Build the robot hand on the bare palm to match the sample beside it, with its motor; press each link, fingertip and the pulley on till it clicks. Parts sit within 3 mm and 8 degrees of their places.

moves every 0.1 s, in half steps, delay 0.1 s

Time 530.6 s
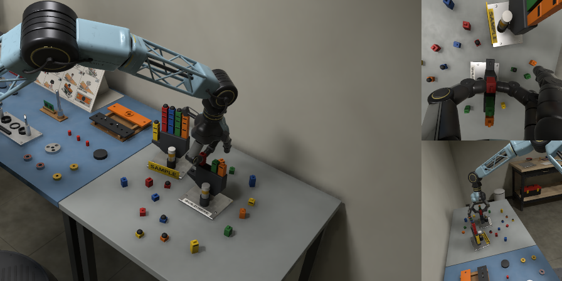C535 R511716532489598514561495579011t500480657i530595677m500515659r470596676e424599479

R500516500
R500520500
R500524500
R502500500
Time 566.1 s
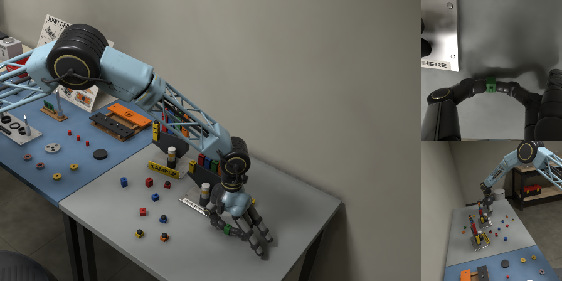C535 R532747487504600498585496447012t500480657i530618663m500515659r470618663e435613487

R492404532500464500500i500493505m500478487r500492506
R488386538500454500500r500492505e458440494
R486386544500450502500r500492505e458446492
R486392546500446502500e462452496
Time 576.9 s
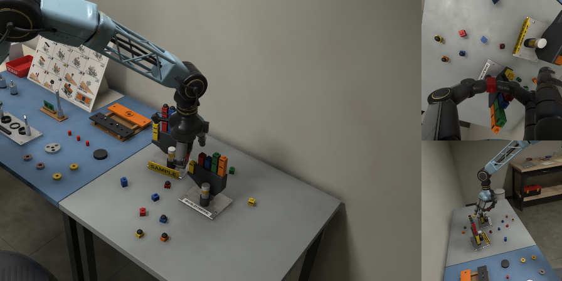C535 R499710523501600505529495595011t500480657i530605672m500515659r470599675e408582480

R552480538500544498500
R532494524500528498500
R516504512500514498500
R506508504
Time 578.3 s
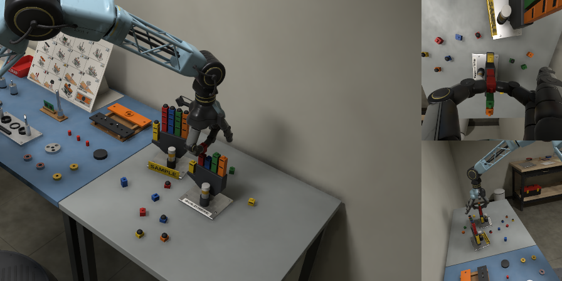C535 R511707532503600504561495579011t500480657i530605672m500515659r470599675e414585490

R500512498
R500512500
R500510500
R500510500
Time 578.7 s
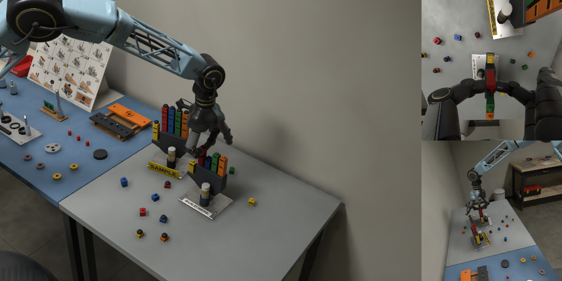C535 R511709532503600503562496579011t500480657i530605672m500515659r470599675e415586490

R500514500
R500518500
R500522500
R500526500
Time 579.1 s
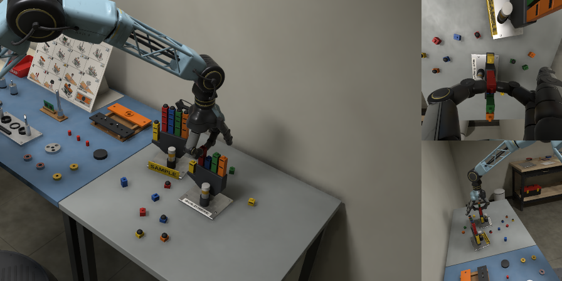C535 R511710532503600503562495579012t500481656i530605672m500515658r470599675e416586490

R500500500
hold
hold
hold
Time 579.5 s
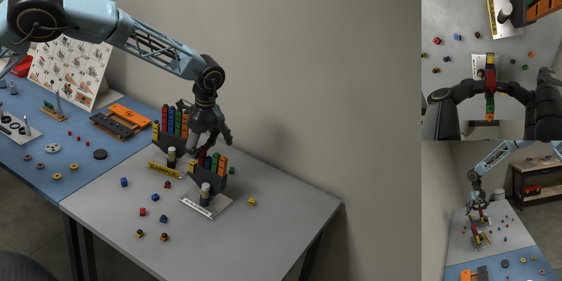C535 R511709532503600503562496579012t500480656i530605672m500515659r470599675e415586490

hold
hold
R500498500
R500496500
R500494500
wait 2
Rt500511494i500502499m500482490
Rt500504498i500501500m500493497
R498494500t500499500m500499500
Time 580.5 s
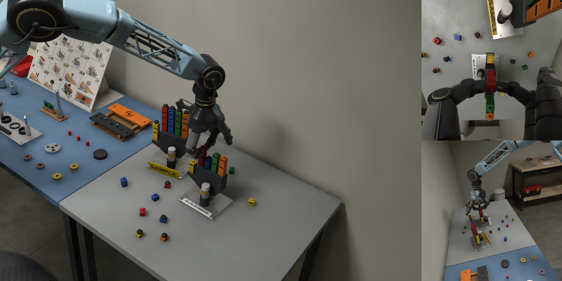C535 R511709532503600503562496579012t500480657i530605672m500515659r470599675e415586490

Rm500500499
Rt500499499m500500499
R500498500m500500499
Rt500497499i500502499m500502499r500502499
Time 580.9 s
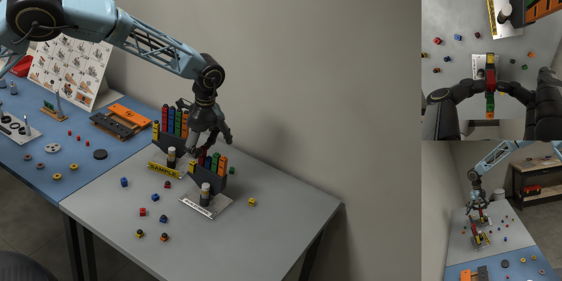C535 R511708532503600503562495579016t500478657i530605672m500517660r470599675e415586490

Rt500493500i500508495m500507499r500510494
Rt500493500i500512491m500509499r500514491
Rt500496501i500509494m500506500r500514491
R500498500t500500501i500513490m500502501r500514490
R498484500500502500500r500512490
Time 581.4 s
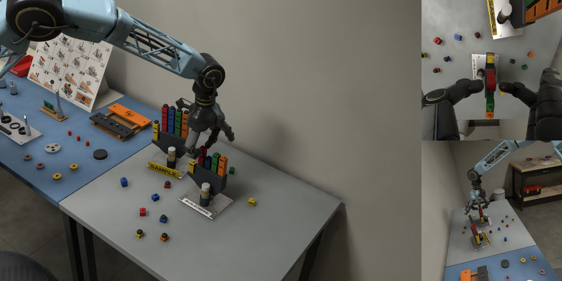C535 R511708532503600503562495579030t500472657i530612668m500525659r470611668e415586490

R494468500500508500500i500509492r500509492
R482460502500526500500r500506495
R472464502500546500500i500503497
R462474504500560500500
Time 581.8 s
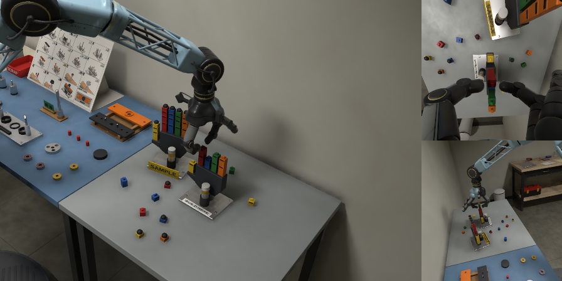C535 R510703532503600503568495573028t500473658i530623659m500525660r470623658e412583491

R458486504500566502500
R458494504500568502500
R458498504500568500500
R456500504500568500500
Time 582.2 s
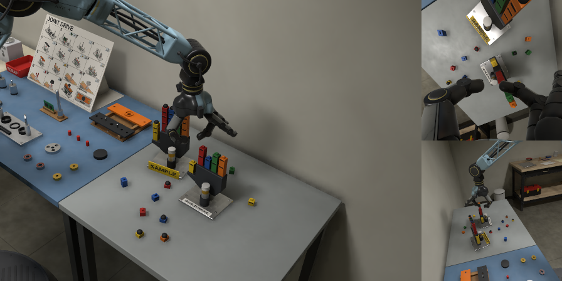C535 R501699533504600502594495533028t500473658i530624657m500525660r470625657e403575498

R456502504500568500500e470478524
R456506504500568502500
R456510504500568502500
R456512506500568500500
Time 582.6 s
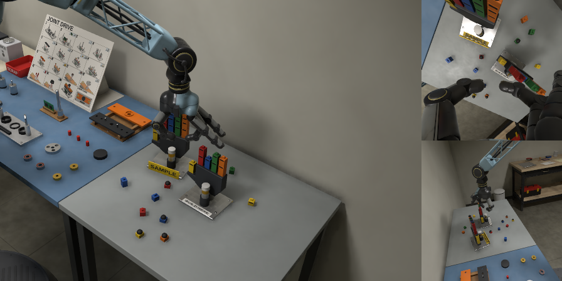C535 R492700533505600499598495483028t500473658i530624657m500525660r470625657e396570503

R458516504500568500500
R458518502500568502500
R458522504500568502500
R458526504500568500500
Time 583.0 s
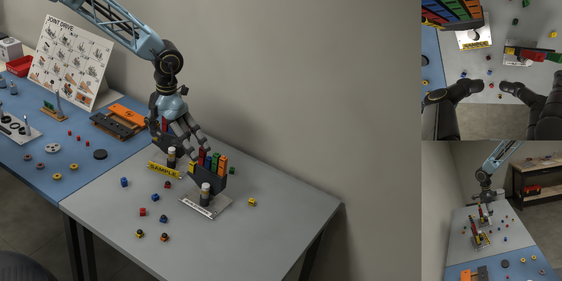C535 R483703534503600498577496436028t500473658i530624657m500525660r470625657e391567510

R456528504498568500500
R458532504498568500500
R458536504500568500500
R458540504500568500500e498500518
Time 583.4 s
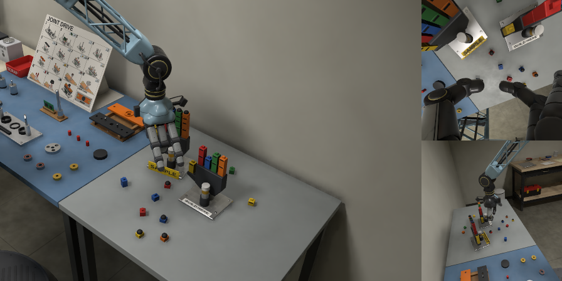C535 R474709535502600496536495407028t500473658i530624657m500525660r470625657e387566516

R456540502500568500500e500502520
R458544504500568500500e500504526
R456546504500568500500
R456550502500568502500
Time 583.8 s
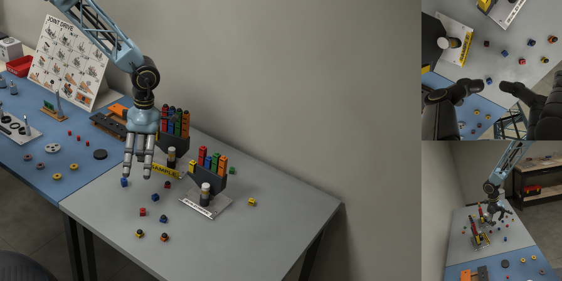C535 R464718536500600496485496401028t500473658i530624657m500525660r470625657e387566521

R458552502500568500500
R458554504500568500500
R458554504500568500500
R462552502500562500500
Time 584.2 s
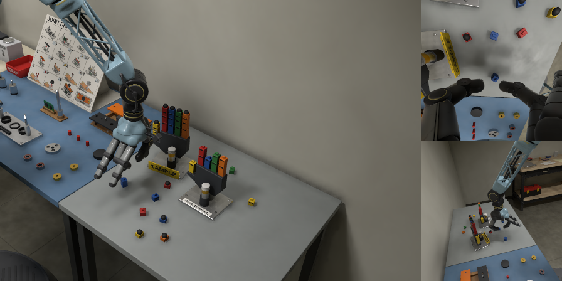C535 R455729536497600497438496422028t500473658i530624657m500525660r470625657e389568528

R466548502500552500500
R476540500500534500500
R488530500500518500500
R496516500
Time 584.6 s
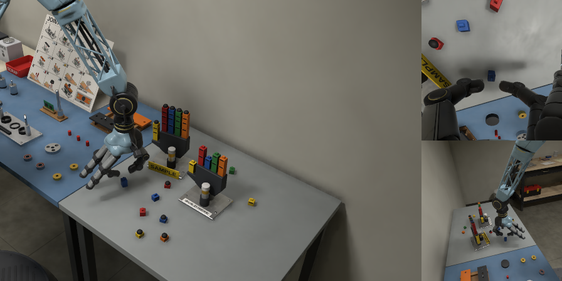C535 R448740537496600498413496451028t500473658i530624657m500525660r470625657e392572534

R498506500
hold
R500500498500500500500
hold
hold
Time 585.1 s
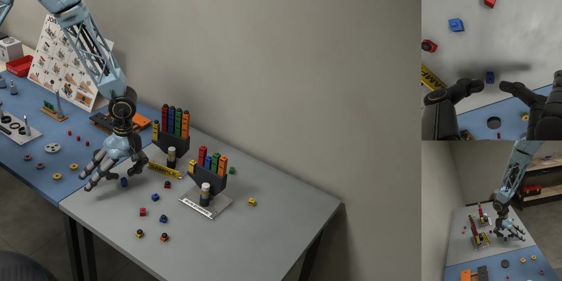C535 R448742537496600498412496453028t500473658i530624657m500525660r470625657e393573534

hold
R500506502
R502516502
R502526502e518518516
R502532500e522520518
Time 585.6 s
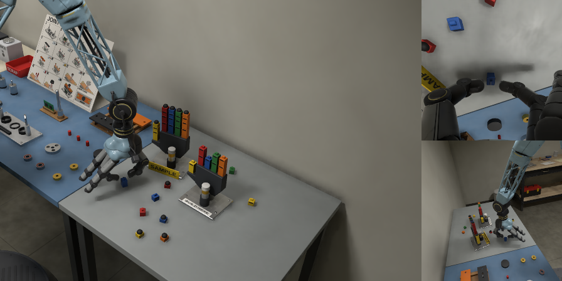C535 R448744537496600498412496453028t500473658i530624657m500525660r470625657e395574535

R500526500
R500518500t500502500m500498500
R498510500t500505500m500495500
Rm500495500
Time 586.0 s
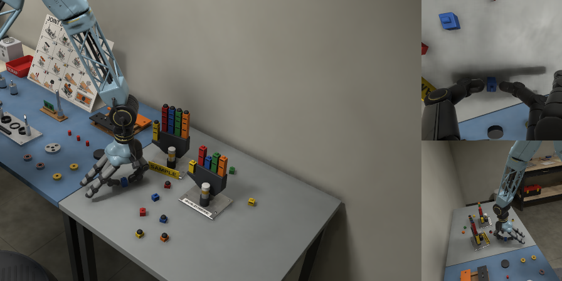C535 R448749537496600498412495453027t500474658i530624657m500524660r470625657e398577537

R500500500t500504500m500495500
Rt500503500m500495500
Rt500503500m500495500
Rt500503500m500495500
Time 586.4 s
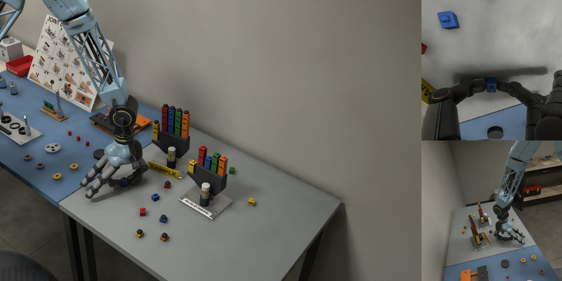C535 R448750537496600498412496453016t500478658i530624657m500518660r470625657e399577538

Rt500501498i500499501m500495497
Rt500507495i500494505m500487492r500496503
R500498500t500512492i500493506m500479486r500493506
R504486498500494500500t500513492i500492506m500478486r500492507
R510470498500486500500t500514493i500492506m500478487r500492506
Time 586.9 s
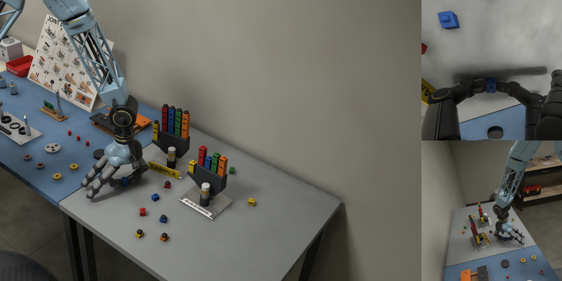C535 R448750537496600498412496453012t500480657i530620661m500515659r470621660e399577537

R522448498500468500500i500492506r500492506
R532432496500450500500i500492505r500492506
R540422494500440500500i500492505r500492505
R544422494500436500500i500492505r500493505
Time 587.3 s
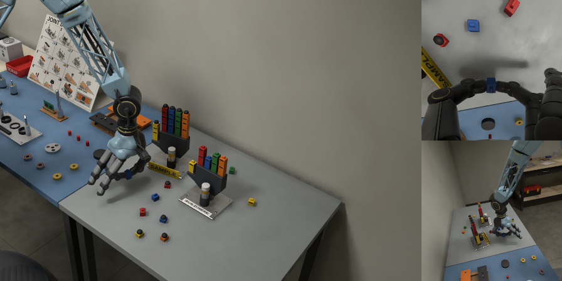C535 R452739536497600497425496435012t500480657i530611668m500515659r470612667e393573534

R546424496500434500500i500492505r500497502
R544426494498434502500i500492505r500497502
R544430494498436502500i500493504r500501499
R544434494500436500500
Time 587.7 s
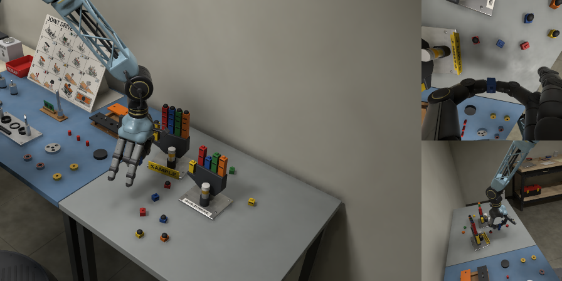C535 R462723535498600496464496407011t500480657i530601673m500515659r470605672e388567526

R544436494502434500500
R544438492500434500500e496492462
R546444494500434500500e500496466
R546448494500434500500
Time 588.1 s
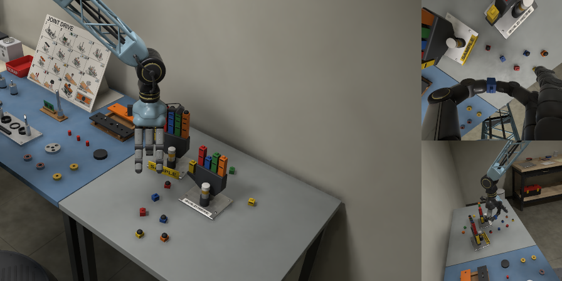C535 R471709534500600495513495401011t500480657i530597676m500515659r470603673e385565519

R544452494500434500500
R544454494500436500500
R544460492500436500500
R544466494500434500500
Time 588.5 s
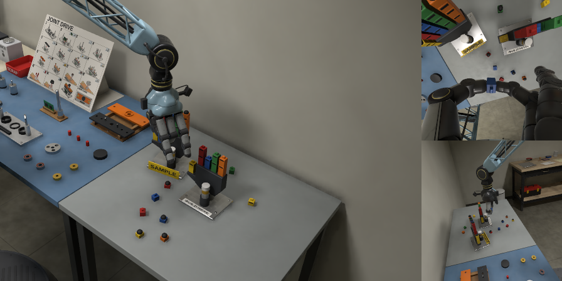C535 R481698533503600496558495419011t500480657i530597676m500515659r470603673e386565513

R544470494500434500500
R546474494500434500500
R546480492500434500500
R544484492500434500500
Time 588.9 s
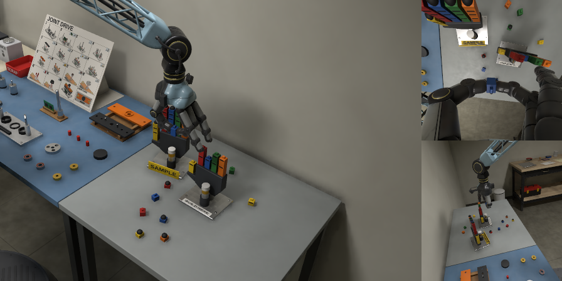C535 R490691531504600498590495456011t500480657i530597676m500515659r470603673e390566509

R544488494502434500500
R544492494500434500500
R544496492500434500500
R544500494500436500500e538526466
